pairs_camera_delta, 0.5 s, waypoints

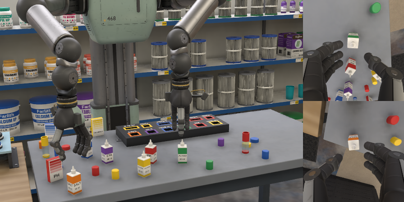R -244 157 1311, 3 97 24, 70 -20 68, 44, tips 0 -32 145, 23 30 146, 0 30 146, -23 30 146. L 104 97 1517, 2 97 25, -5 25 -97, 43, tips 0 31 145, 23 -29 147, 0 -29 147, -23 -29 147. Base. Camera 608, -3 -97 -25

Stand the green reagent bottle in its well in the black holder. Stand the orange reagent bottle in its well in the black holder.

R: position x=+1 y=+49 z=+13 grip=+1 thumb thumb_x=+0 thumb_y=+0 thumb_z=+0 index index_x=+0 index_y=+0 index_z=+0 middle middle_x=+0 middle_y=+0 middle_z=+0 ring ring_x=+0 ring_y=+0 ring_z=+0 | L: position x=+3 y=+49 z=+14 rotation rx=-0.1 ry=-0.5 rz=-0.2 grip=+1 thumb thumb_x=+0 thumb_y=+0 thumb_z=+0 index index_x=+0 index_y=+0 index_z=+0 middle middle_x=+0 middle_y=+0 middle_z=+0 ring ring_x=+0 ring_y=+0 ring_z=+0 | base forward=+0 left=+0 turn_left=+0.0
